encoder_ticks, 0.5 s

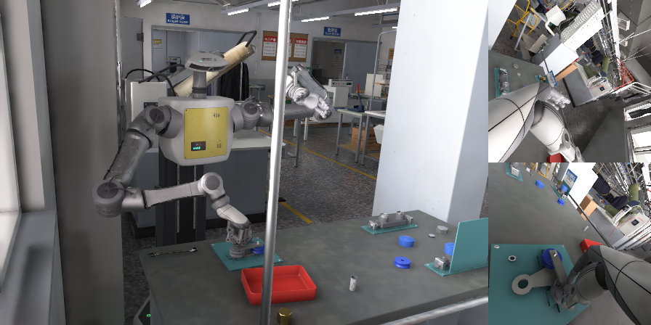R joints 35 46 -56 126 28 -73 48, 551 -119 50, 0 -2 -100, 87 49 -1, 0, tips 18 39 122, 19 62 124, 7 47 74, -11 44 66. L joints 48 86 2 139 -113 79 -23, 502 231 523, 70 -70 -15, -64 -70 31, 104, tips 9 10 133, 25 -112 135, 7 -113 135, -11 -113 131. Torso joints 775. Camera 1575 -855 678, -78 57 -25, 58 81 4
2444,2574,1407,3481,2363,1222,2592,0,18,39,122,19,62,124,7,47,74,-11,44,66,2589,3030,2071,3629,761,2941,1784,104,9,10,133,25,-112,135,7,-113,135,-11,-113,131,775

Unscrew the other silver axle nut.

2654,2672,1312,3336,3047,1447,1719,0,19,50,118,21,52,119,7,48,70,-11,45,63,2591,3029,2069,3628,761,2942,1783,104,9,10,133,25,-112,135,7,-113,135,-11,-113,131,774
